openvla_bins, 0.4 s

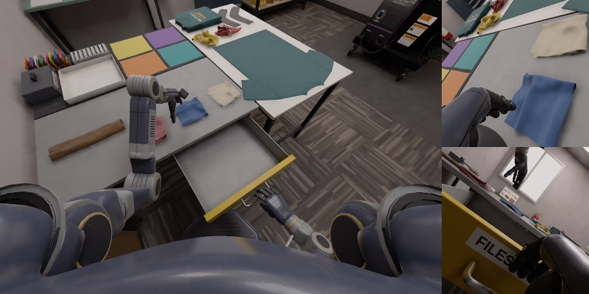R 165 225 647, -34 1 94, -45 -88 -16, 38, tips 15 20 124, 21 73 126, 4 73 125, -13 74 122, -27 76 109. L -194 -163 669, 0 50 87, -9 86 -50, 96, tips 15 12 123, 21 -102 125, 4 -106 125, -12 -107 122, -28 -101 104. Base. Head 0 60. Camera 1371, 0 -50 -87

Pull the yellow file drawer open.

128 128 128 128 128 128 100 128 128 128 128 128 128 128 128 128 128 128 128 128 128 128 128 128 128 128 128 128 255 128 128 128 128 128 128 128 128 128 128 128 128 128 128 128 129 130 132 128 128
